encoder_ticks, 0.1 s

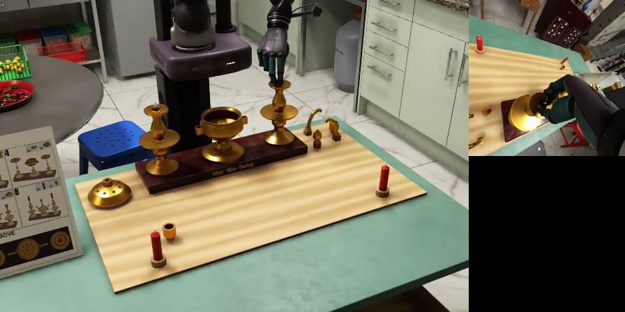R joints 17 21 63 125 110 -63 -52, 411 130 229, 4 0 -100, 77 -64 3, 12, tips 15 32 125, 23 61 126, 5 57 124, -10 43 56, -22 42 51. Torso joints 728. Base. Camera 1680 -517 809, -80 32 -50, 39 92 -3
2245,2291,2759,3473,3299,1330,1456,12,15,32,125,23,61,126,5,57,124,-10,43,56,-22,42,51,728,0,0,2048

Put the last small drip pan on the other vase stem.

2248,2287,2762,3467,3309,1325,1449,0,15,32,125,23,62,126,5,58,124,-10,43,56,-22,42,51,728,0,0,2048
